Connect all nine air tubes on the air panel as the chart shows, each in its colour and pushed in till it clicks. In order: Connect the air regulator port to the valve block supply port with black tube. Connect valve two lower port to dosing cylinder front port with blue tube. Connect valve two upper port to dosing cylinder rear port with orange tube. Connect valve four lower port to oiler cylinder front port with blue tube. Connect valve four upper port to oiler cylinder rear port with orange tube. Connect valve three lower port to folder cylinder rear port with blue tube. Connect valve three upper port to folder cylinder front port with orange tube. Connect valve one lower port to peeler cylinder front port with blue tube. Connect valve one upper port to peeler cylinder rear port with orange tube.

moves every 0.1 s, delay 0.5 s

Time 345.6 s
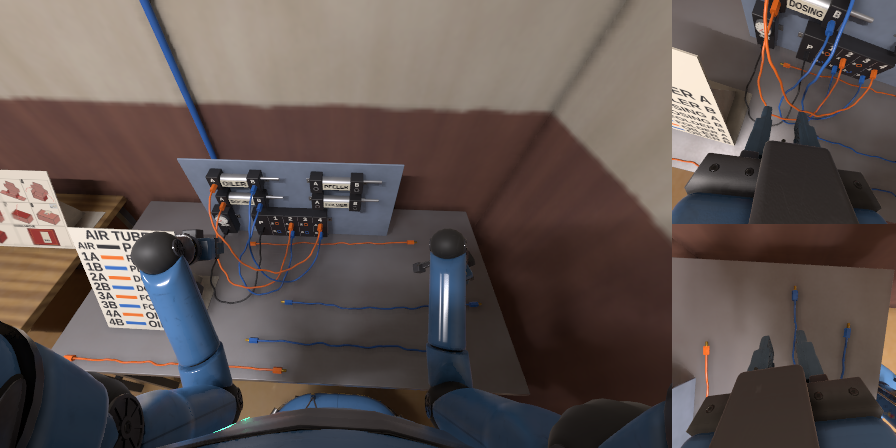C551 R592676338547588509519500402032e555654258 L418647345495582557600500509032e441655258

R516534500501508500500
R508523500501505500500
R503511500500503500500
R501503500
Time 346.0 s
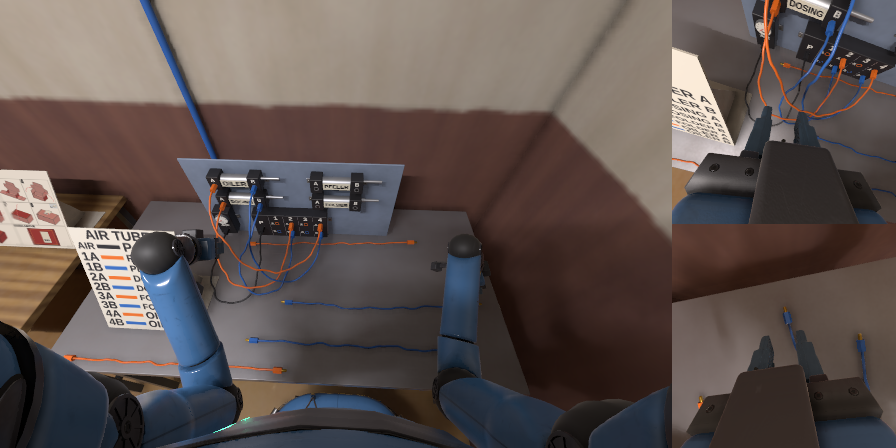C551 R609692337547588496492500400032e560653263 L418647345495582557600500509032e441655258

hold
hold
hold
hold
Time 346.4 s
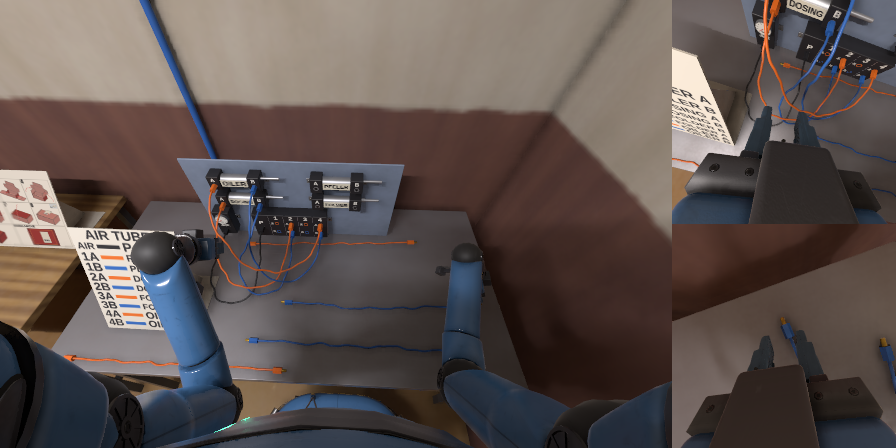C551 R615705337546588491481500402032e562651267 L418647345495582557600500509032e441655258

hold
R500500499
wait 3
R502505499500496497500
R503510498500492493500
R503512498500490491500
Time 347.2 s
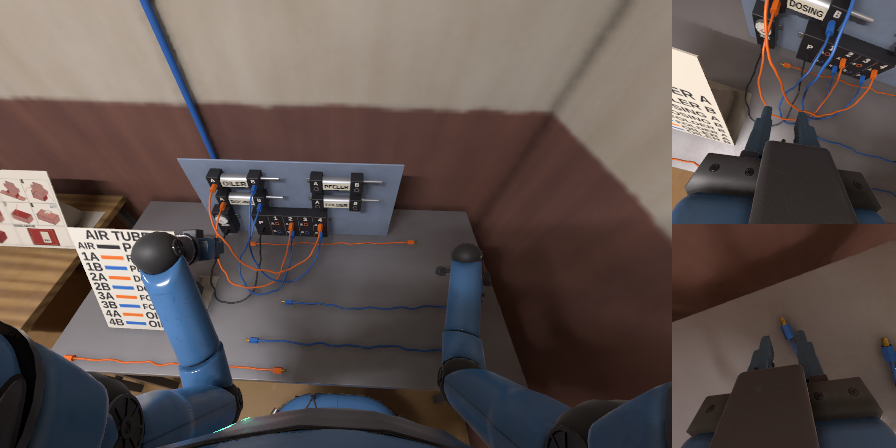C551 R615705337546588490480500402032e563651267 L418647345495582557600500509032e441655258

R503513498500489490500
R503514498500490491500
R503515498500491493500
R502514499500494495500
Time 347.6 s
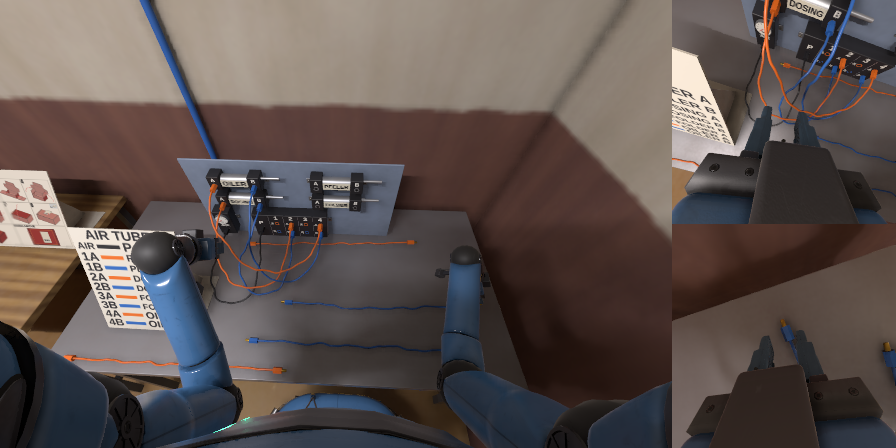C551 R616706337548587491483500401032e562651266 L418647345495582557600500509032e441655258

R501513499500497497500
R502511500
R502510500
R501506500
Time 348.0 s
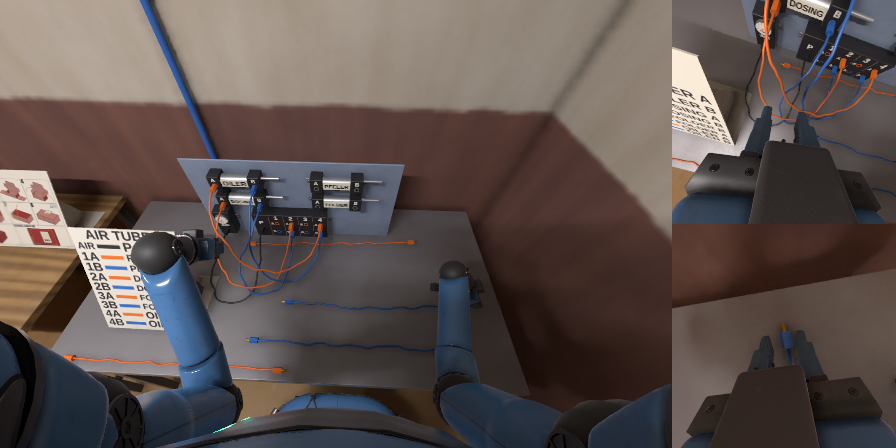C551 R617713336561579500500501400032e560653261 L418647345495582557600500509032e441655258

hold
hold
R500500500500500500468
hold
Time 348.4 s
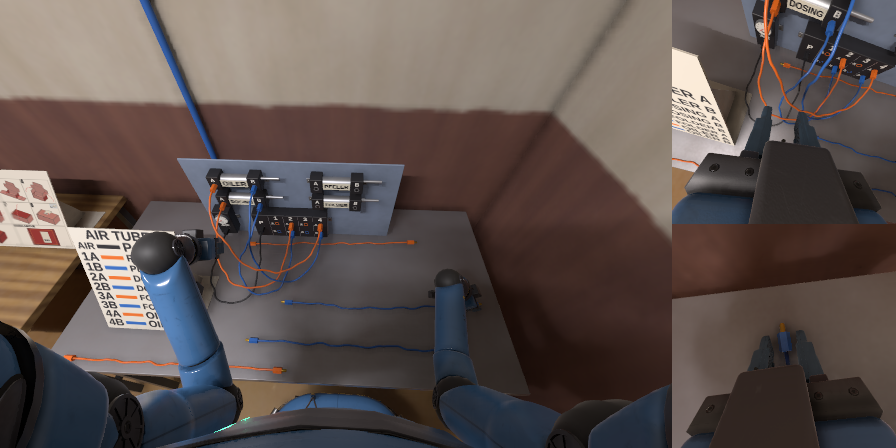C551 R618719336564576503504501400032e559653259 L418647345495582557600500509032e441655258

R500499500
hold
hold
hold
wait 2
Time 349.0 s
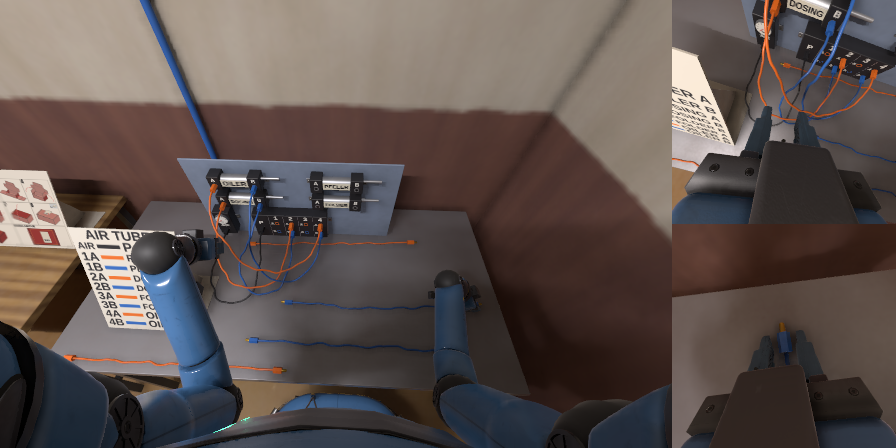C551 R618720336564577503504501400026e559653260 L418647345495582557600500509032e441655258

R499489500 L502500500500498500500
R499477499 L505501499500496500500
R499472498500501500500 L511502498499491499500
R499471497500502500500 L517503498499485499500
R498472497499503500500 L521503497499482499500
R498474497499503499500 L522504497499482499500
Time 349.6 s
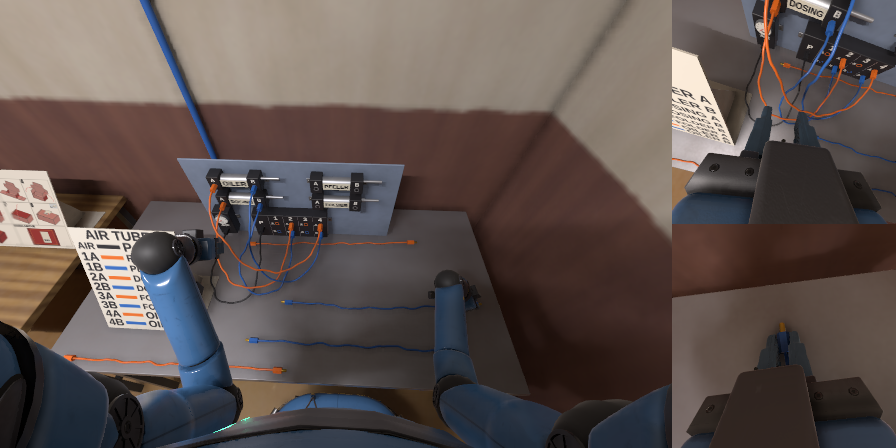C551 R618719335564577503504500400016e559653260 L418647345495582557600500509032e441655258

R497476496500502499500 L522507498499483499500
R496477495500502499500 L521510497498483498500
R496479495500503499500 L521512496499482498500
R496481495500503500500 L522514497499482499500
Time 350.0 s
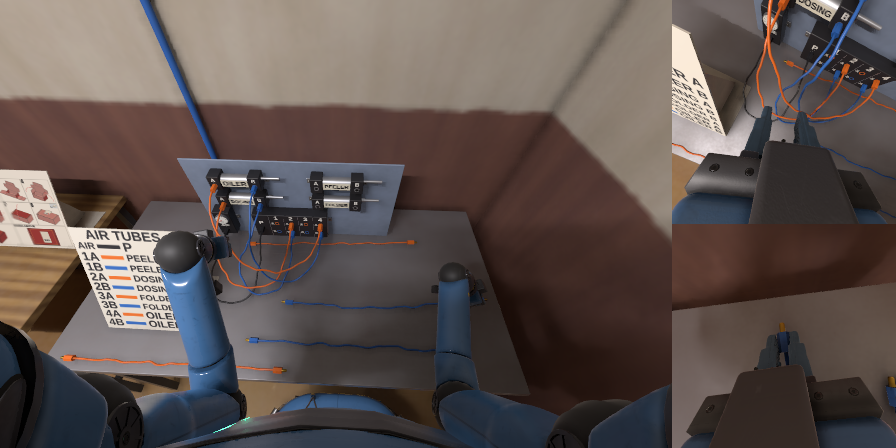C551 R618708335564577503503501400016e559654257 L422648344488582555597499523032e443655256

R496483495500503500500 L523517497499483499500
R496484495499504499500 L524519497499483499500
R495485494499504499500 L525521496500482498500
R494486493500504500500 L526523496502482497500
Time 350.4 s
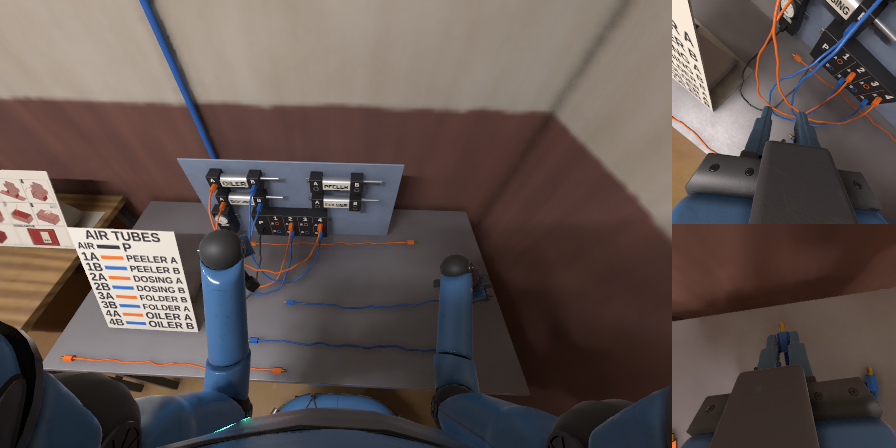C551 R616696333565576500499501400016e558654256 L433651343473584547585498552032e446655255

R494487492500504500500 L525528496502483497500
R494487491500504499500 L525532496501483497500
R493489491500505499500 L524535496499483497500
R492491491500505499500 L522538496498483497500
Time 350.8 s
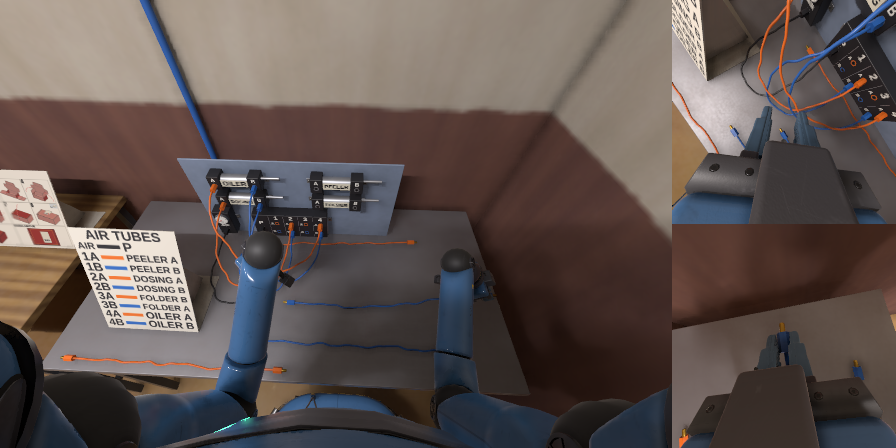C551 R614689330566575496494500400016e557654256 L444659341463585537568498573032e448655256

R491493490499505499500 L519541496496483498500
R491495490499504500500 L517543496495483499500
R492496490500504500500 L514544496496485499500
R492497490500504499500 L512543497498488499500
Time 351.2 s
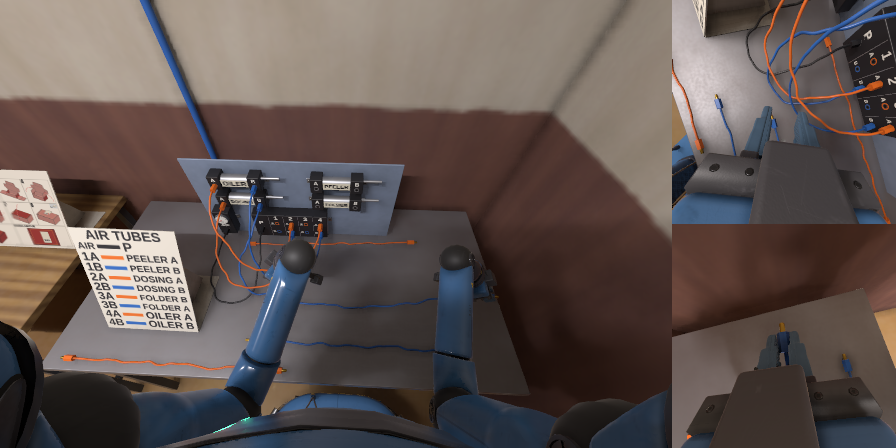C551 R611683327566575492488501401016e557654255 L455673340457586528545494589032e451655256

R493498492500503499500 L508534498499491499500
R495499494500502500500 L505523498500495498500
L503511499501498499500
R499500499500501500500 L501503500
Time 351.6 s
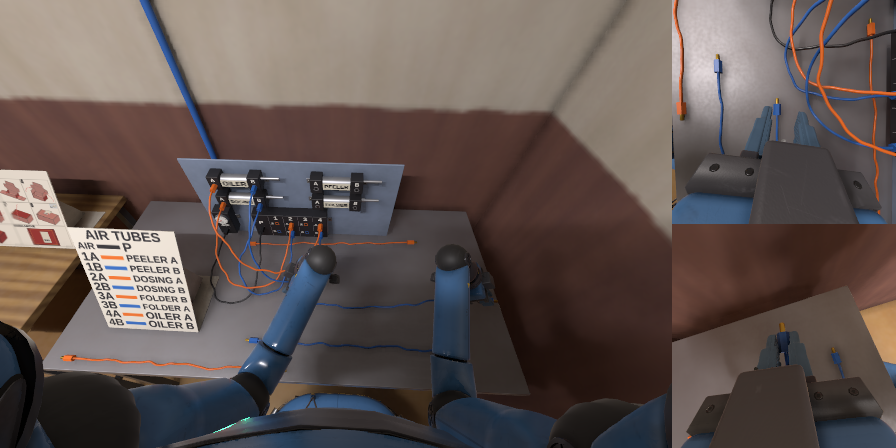C551 R608680323566574488482500402016e556655254 L462689338453587513523498597032e454654261

R500500500 L500500500500500499500
hold
hold
L493507501500499506500
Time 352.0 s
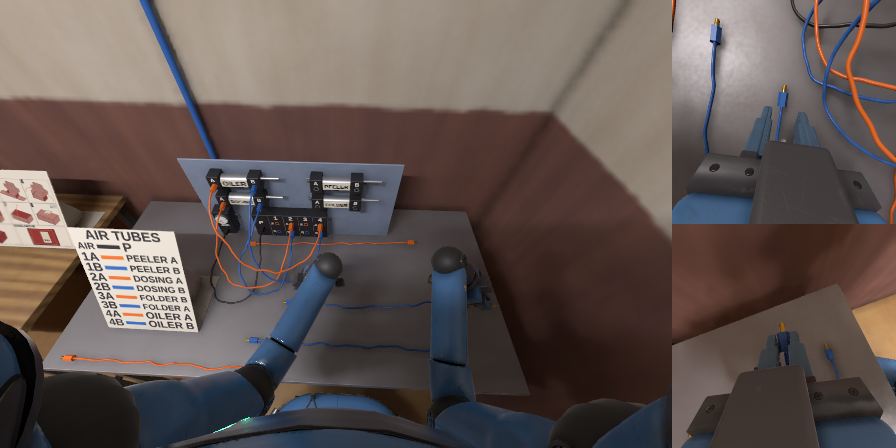C551 R605679319566574485477501403016e555655252 L466705337453588504509500600032e456653264

L486515501501499512500
L485517501501499513500
L487517501501499512500
L491516500501499508500
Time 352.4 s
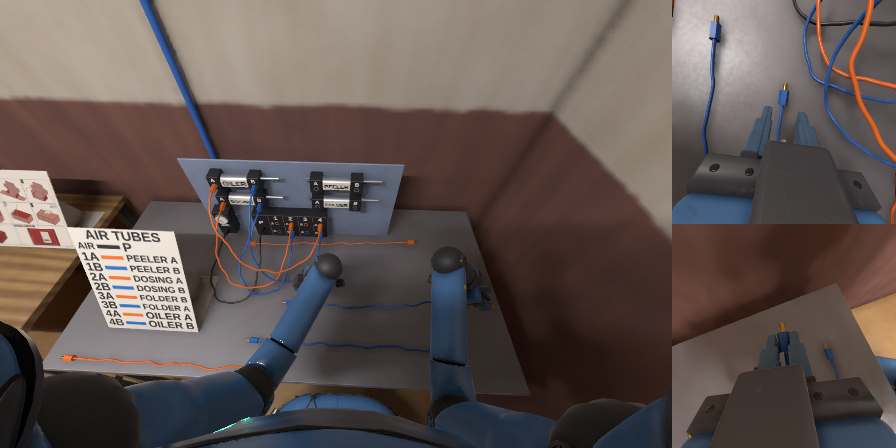C551 R605680319566574484476500403016e555655252 L467706337453588504508500600032e456653264

L496515500
L498514500
L498513500
L499508499
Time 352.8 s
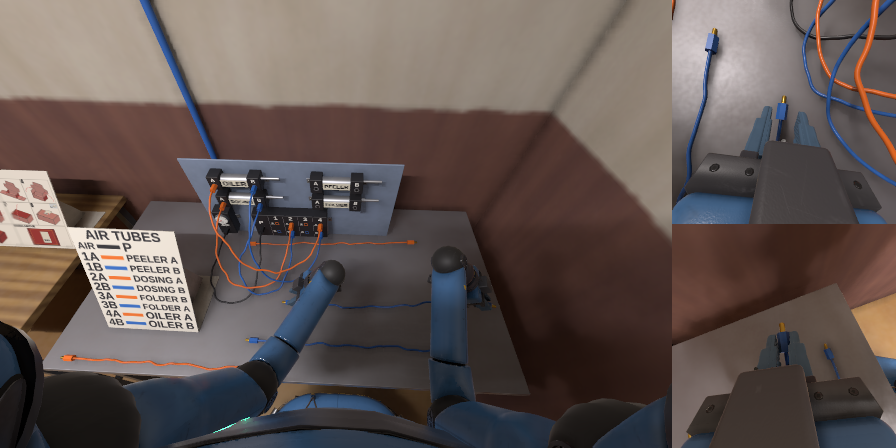C551 R605680319566574484476501403016e555655252 L462711338441581504507500600032e458652266

hold
hold
L500499500500500500468
hold
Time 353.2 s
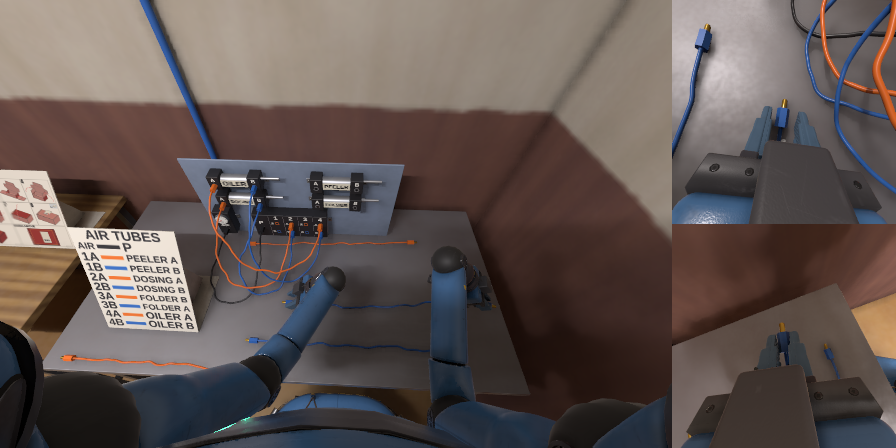C551 R605680319566574484476501403016e555655252 L459719338436576504506500600032e459652268

hold
hold
hold
hold
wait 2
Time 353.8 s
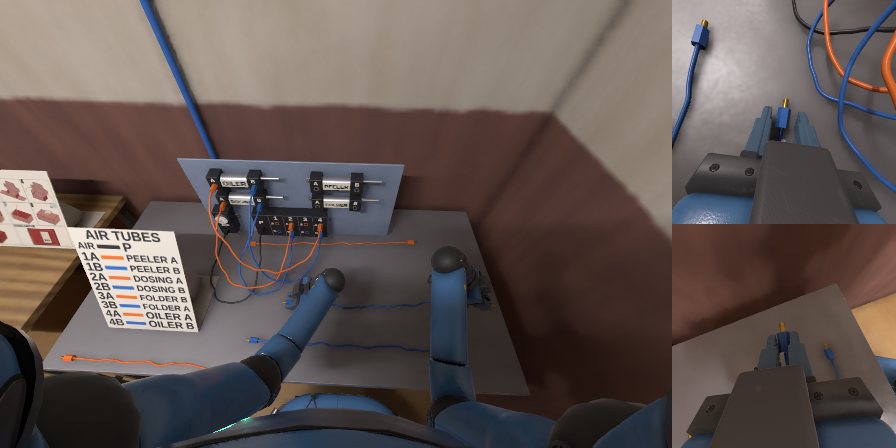C551 R605680319566574484476501403016e555655252 L459720338436577504506500600032e459651269

hold
hold
L501500500
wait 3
R500499500500499500500 L500489500
R499497501500498500500 L500475500500501500500
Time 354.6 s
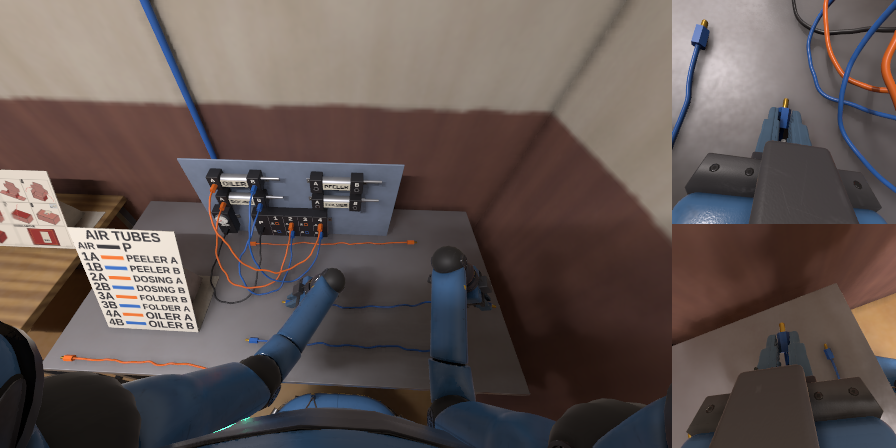C551 R605680319566574484476501403016e555655252 L459720338436577504506500600016e459652269

R496495502501495501500 L500464501500505500500
R493493503501491502500 L499457501501508500500
R490491504502487502500 L499455501501512499500
R487490506503484502500 L499458501501515499500
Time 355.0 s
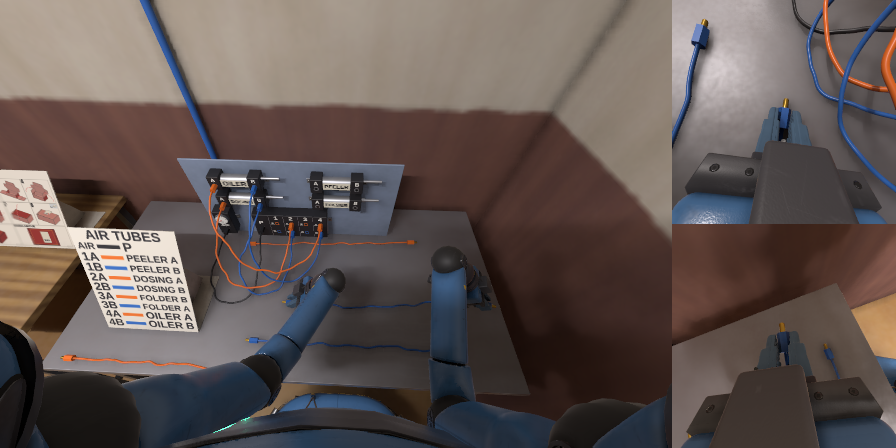C551 R605680319566574484476500403016e555655252 L459719338436577504506500600016e459651269

R485491507503482502500 L499460501502515499500
R484491508503482502500 L499462501502515499500
R481492509502482503500 L499466501501516499500
R476493510502482503500 L499471501501516499500
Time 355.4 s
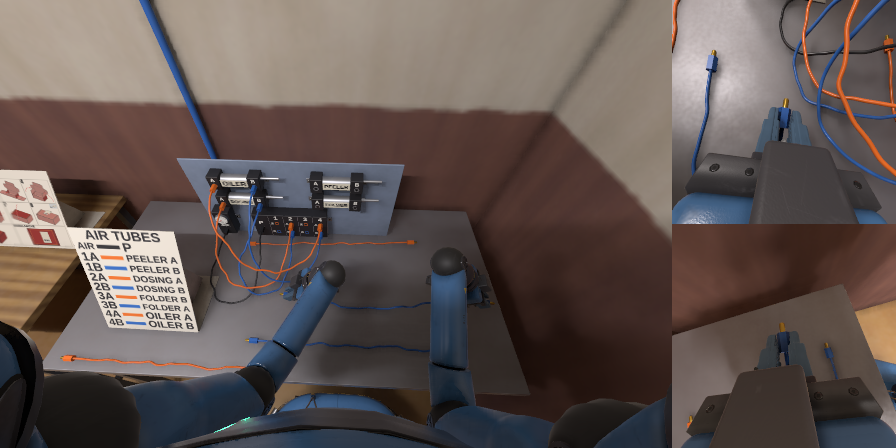C551 R602677321565575492487501401016e555655250 L459703338438577511515499599016e457653263

R470493511503482503500 L498477501502516499500
R466493512503482503500 L498481500502516499500
R463494513503483503500 L498485499502515498500
R460495514502483503500 L498488499502515498500
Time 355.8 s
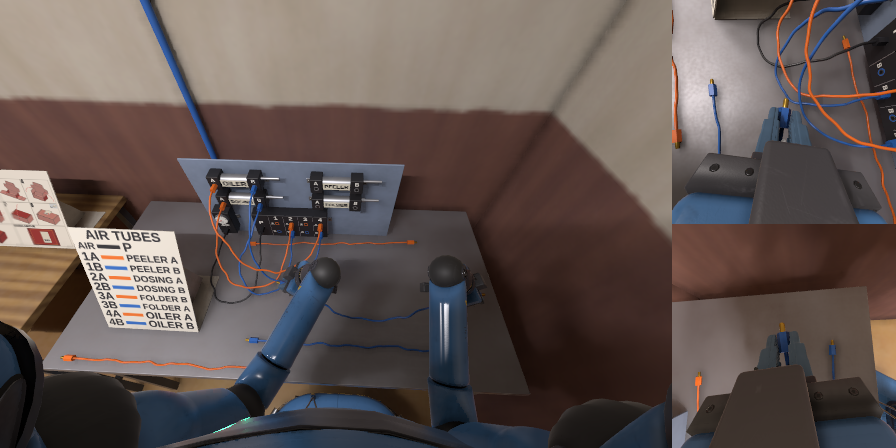C551 R597674324563577511510505401016e554656243 L459687339443578525535496594016e453655256

R457494515502482503500 L499490499501516499500
R454494515503482503500 L499492499501516499500
R452495515503482503500 L498495498502515498500
R450495516503482503500 L498497497502515498500
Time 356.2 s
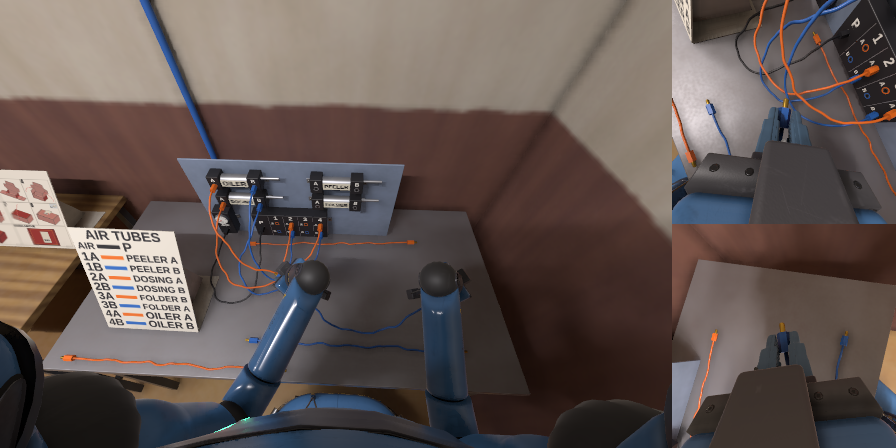C551 R582670329553579532540511409016e554656237 L458676339454579541560493580016e449656250

R448495516503482503500 L498498497502516498500
R447495517503482503500 L498500497502516498500
R446495517502482503500 L498501497501516498500
R445495517502482503500 L498501497501515498500
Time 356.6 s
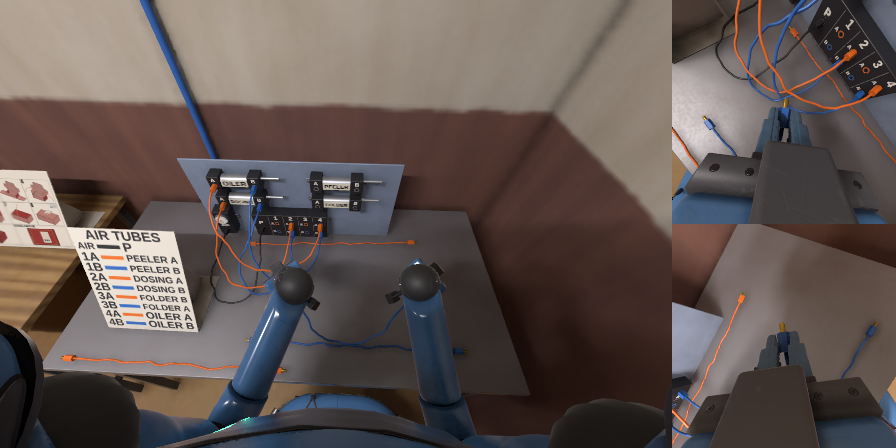C551 R565668335541579546560515421016e554656237 L458672338466579551575490565016e444656242

R445495517503482503500 L498502497502515498500
R446496517503482503500 L498504497502515498500
R446496518502483503500 L498505498502515498500
R446495519502483503500 L498506498502515499500
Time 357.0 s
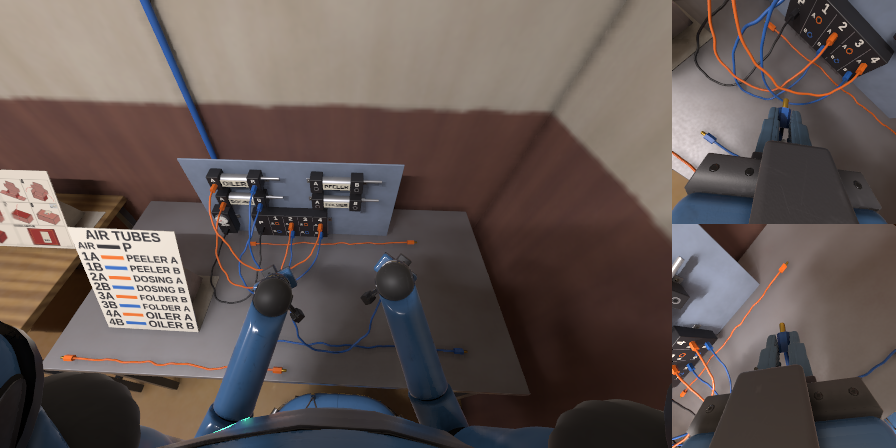C551 R542666342523578558579521442016e553656241 L457671337482578560588486545016e441655232

R447496521502483503500 L499510499501514499500
R449497523502485503500 L499514503501513498500
R459499528502489502500 L500525510501510499500
R470501532501493502500 L502534518501505499500
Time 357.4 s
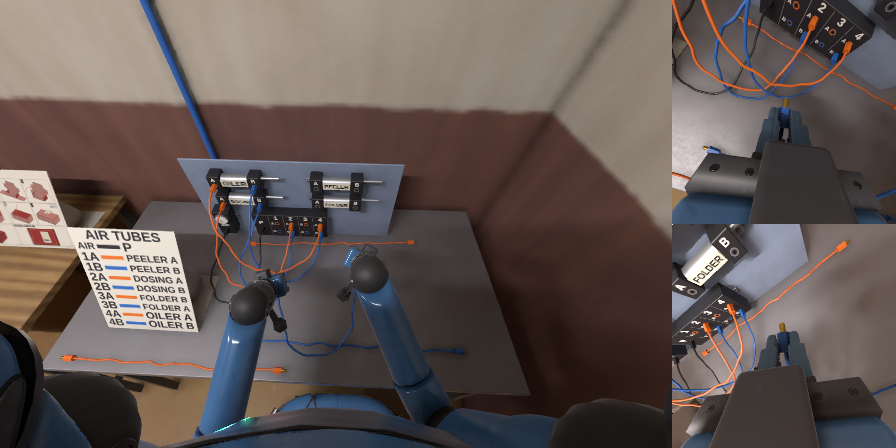C551 R515664350501576565591526469016e549655248 L456673336501577564596482520016e442653224

R481501530 L506532528500502500500
R490501524 L510525536
R495502517500500500500 L514515541
R497501512 L516508542
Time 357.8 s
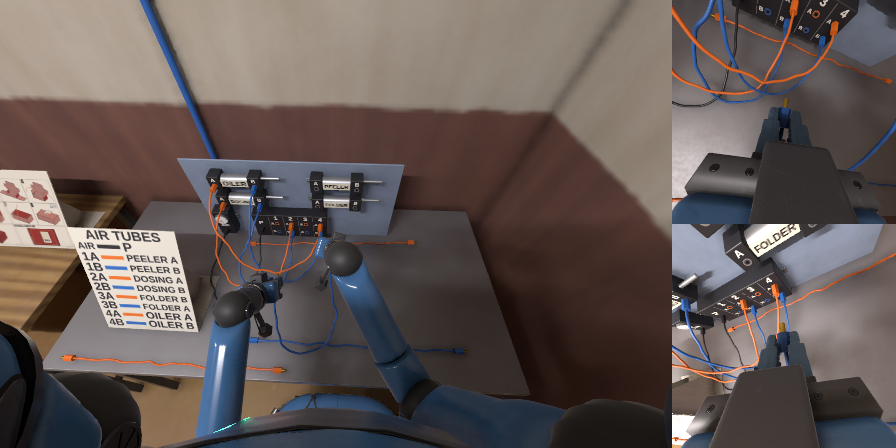C551 R492662360483573566595530492016e542653259 L455678337516575564598480499016e445653221

R497500510 L516506542
R496500510 L516506543
R496501511 L516507543
R497502513 L515510541
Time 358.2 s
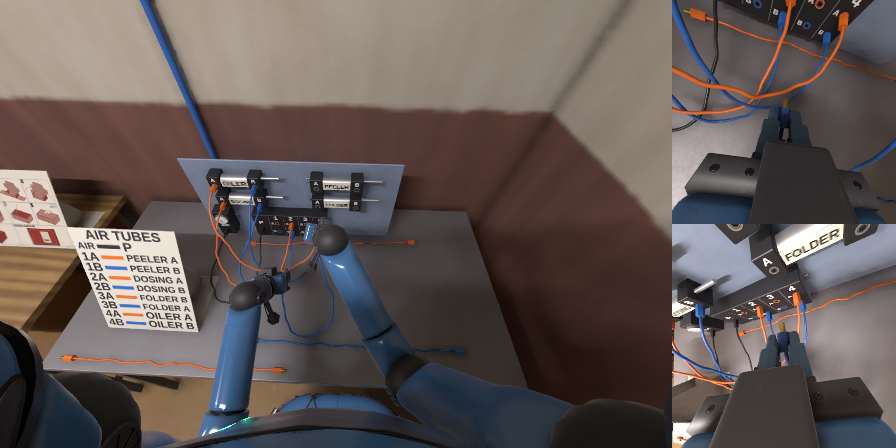C551 R484663370479573565595531496016e536649269 L458690348518575564598480496016e446655231

R497506516 L513515535
R497507518 L510520528
R498507516 L507520520
R499505513 L505517513
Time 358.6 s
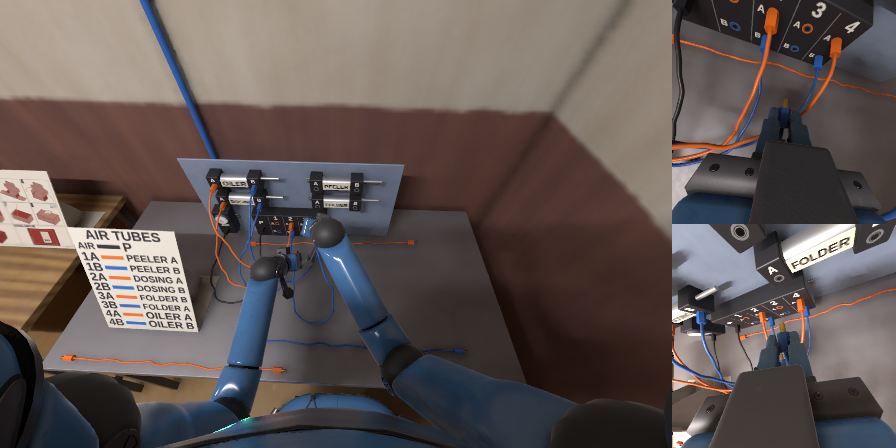C551 R482664376479573565595531496016e534647273 L466695370518575564598480496016e446656250

R499503507 L502509506
hold
L500500499
hold
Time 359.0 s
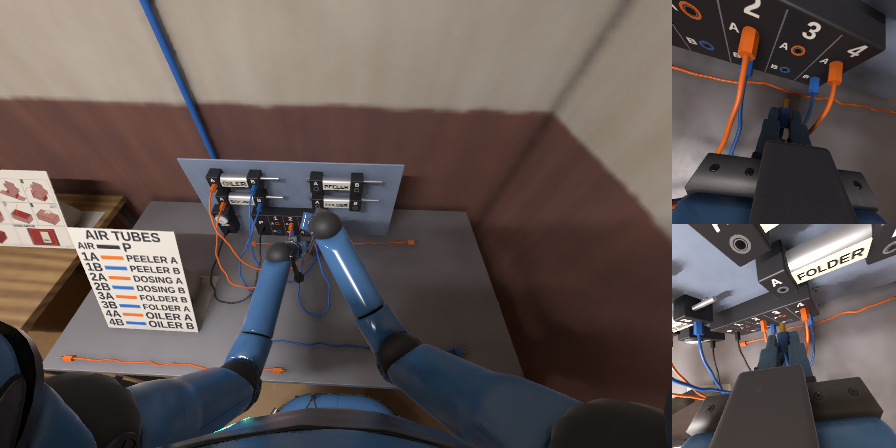C551 R481666383479573565595531496016e532644278 L471702384518575563598480496016e449653266

hold
R503500507 L498499508
R506500514 L496499515
R506500516 L496499517500500499500
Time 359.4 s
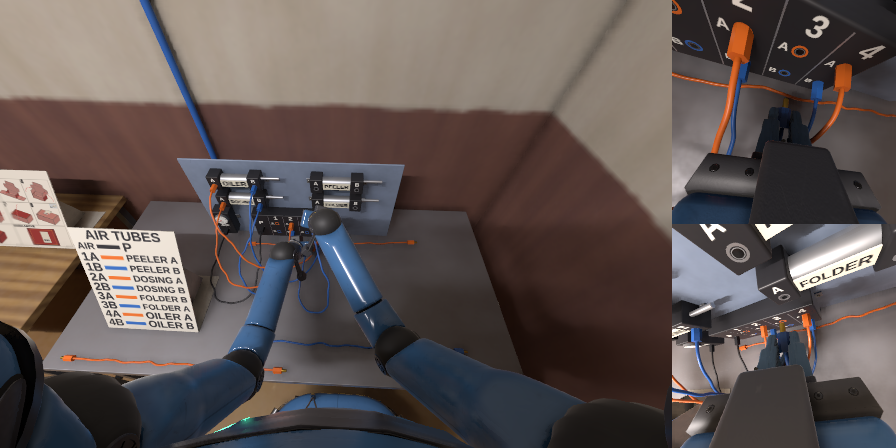C551 R480668386479573565595531496016e531643280 L472706387518575564598480496016e450652271

R505500515 L497500515
R503500512 L498499513
R502499509 L499498510
R501498508 L500499508
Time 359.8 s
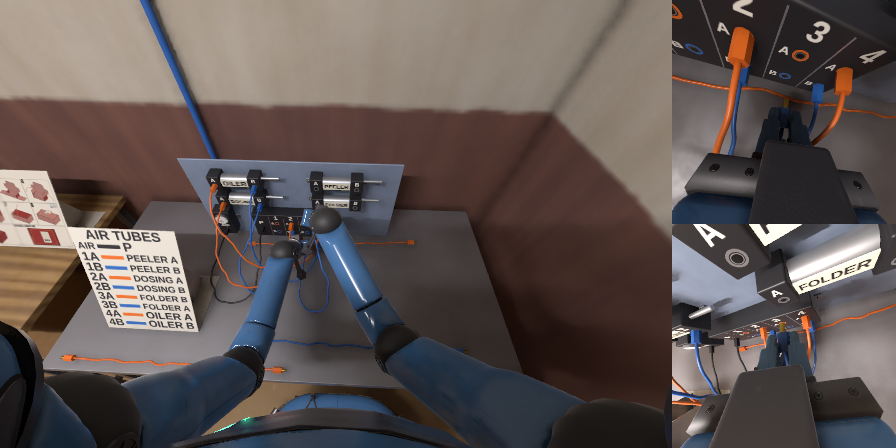C551 R481668389479573565595531496016e531643281 L471706390518575564598480496016e450651273

R501500507 L500499507
R501499505 L500499505
L500500504500500500500
R500499503501500500500
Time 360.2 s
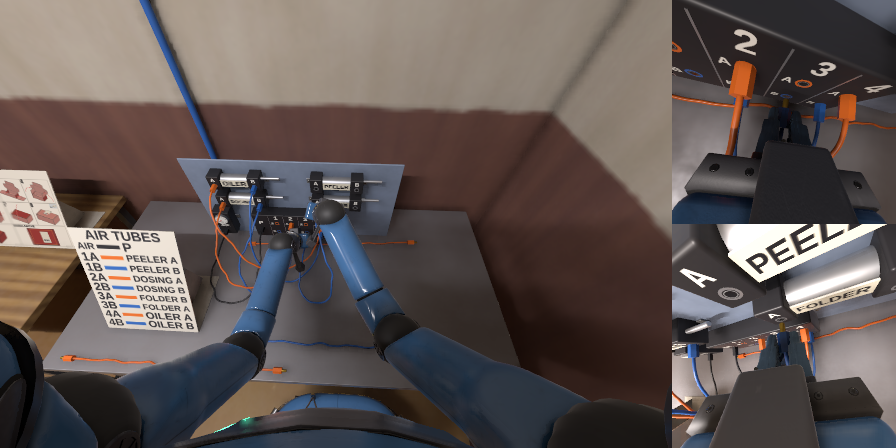C551 R483668394479573565595531496016e531640285 L470706395519575564598479496016e450649279

hold
hold
R500500505 L500500505
R500500509502501500500 L501500508501500500500
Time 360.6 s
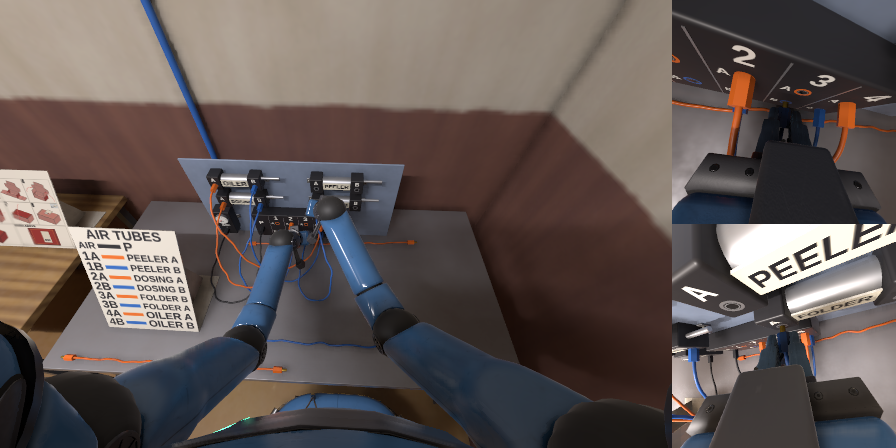C551 R483668397479573565595531496016e530638289 L470706398519575563598479496016e450647283

R500501510 L501501510502500500500
R500501512503501500500 L501502512503499500500
R500502514 L501502514503499500500
R500502514503501500500 L501503515503500500500
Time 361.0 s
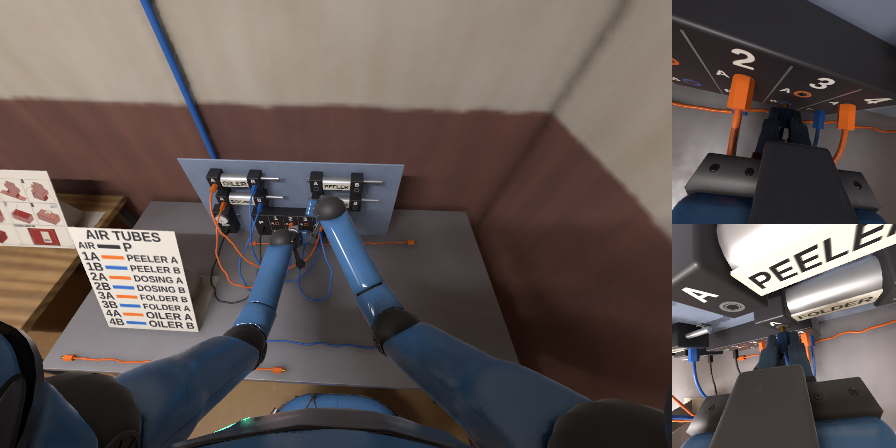C551 R483668397479573565595531497016e530638289 L470706398519575563598479496016e450647283

R500502512
hold
hold
R500500506500499500500 L500501507500500500500
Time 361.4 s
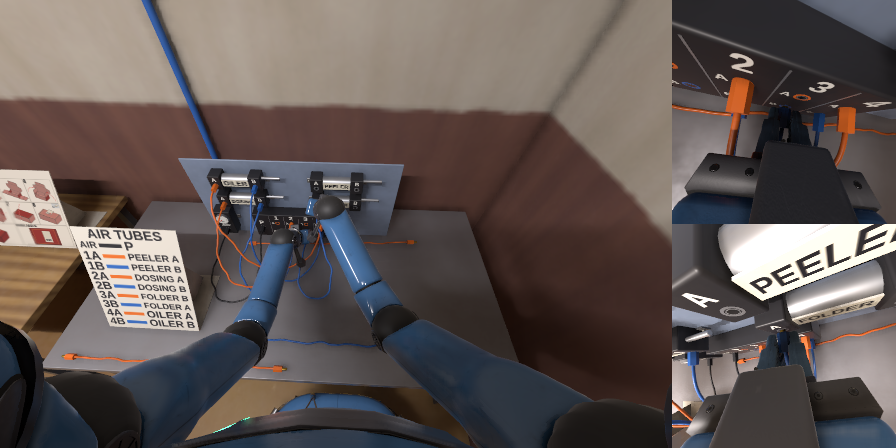C551 R483668400479572566595531496016e530637291 L470706401519574564598479496016e450646287

R500499501498499500500 L500499502498500500500
R500499499 L500499500
R501499498 L500499499
L500499499
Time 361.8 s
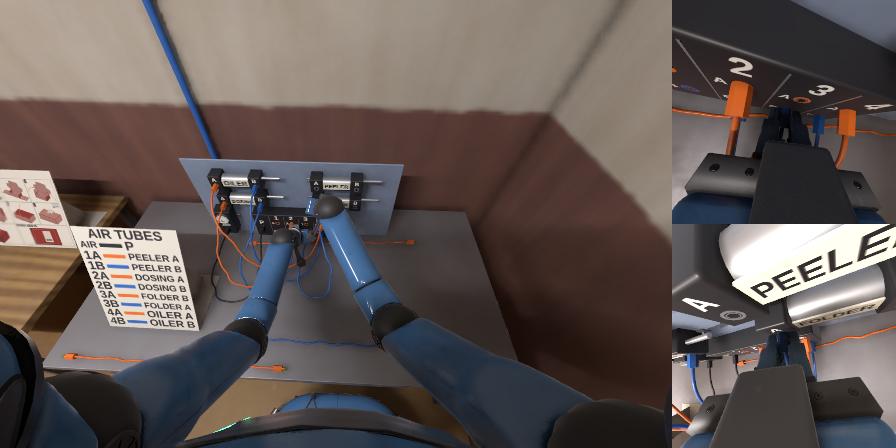C551 R483668401480572567595530496016e529637292 L470706402519574565598479495016e450646288

hold
hold
R500499498500500500511 L500499499500500500511
hold
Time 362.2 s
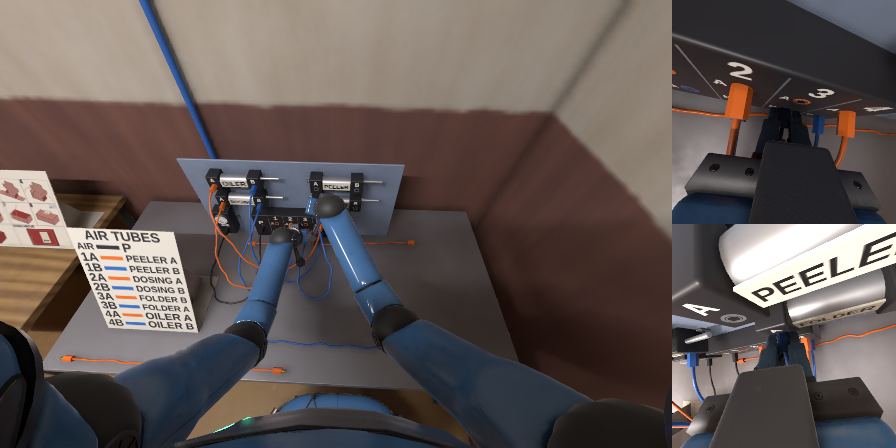C551 R483668398479573565595530496016e530637289 L470706399519575563598479496016e450647284

hold
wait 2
L500500499
R501498496 L499497495
R502494488 L497490488
